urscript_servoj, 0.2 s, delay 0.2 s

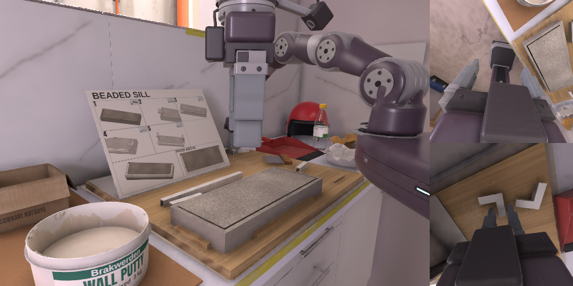R joints 60 62 8 59 2 38 -6, 364 -696 53, 14 -20 -97, -82 -58 0, 28. L joints -17 15 2 109 0 55 17, 406 82 257, 0 0 -100, 0 -100 0, 94. Torso joints 740. Base. Camera 440 421 312, 0 -98 -22, -100 0 1
servoj([1.0388, 1.0736, 0.1334, 1.0300, 0.0337, 0.6556, -0.1101]) # right
rq_move(179) # right
servoj([-0.2954, 0.2553, 0.0329, 1.8942, 0.0008, 0.9596, 0.2949]) # left
rq_move(0) # left
set_torso([0.740])
set_base([0.000, 0.000, 0.0000])

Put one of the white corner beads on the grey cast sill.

servoj([1.0376, 1.0787, 0.1474, 1.0361, 0.0354, 0.6190, -0.1021]) # right
rq_move(255) # right
set_base([0.000, 0.000, 0.0004])
